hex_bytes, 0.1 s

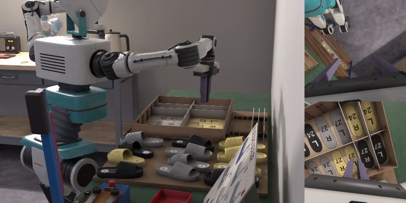R 229 516 1970, -3 100 3, 68 0 73, 15. L -314 376 2386, 0 100 0, -75 0 66, 128. Base. Camera 626, 0 26 97, 100 1 0

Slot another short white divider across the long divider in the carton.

6DE8A57EB7DE82D9A6E2B800800800800800800000800800800
